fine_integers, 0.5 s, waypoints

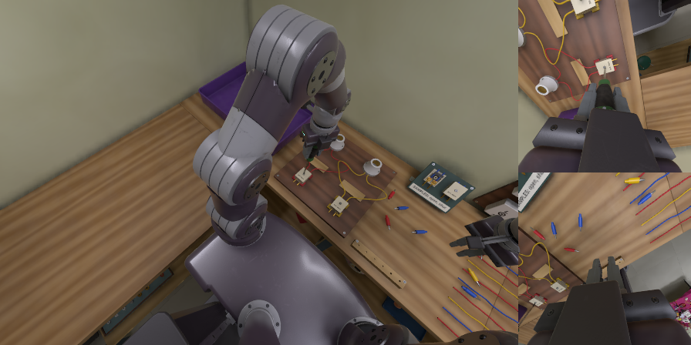R 426 -254 172, 0 0 -100, -45 -89 0, 14. L 383 205 175, 0 0 -100, -87 49 0, 31. Base. Camera -12 46 749, 34 34 -88, 71 -70 0
42568,-25421,17201,30544,-7212,67,1402,38260,20470,17482,-15873,27099,42,3059,0,0,0

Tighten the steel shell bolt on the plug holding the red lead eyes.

42615,-25415,17263,30568,-7130,172,1402,38105,20407,17521,-28091,14075,59,2064,-38,6,1
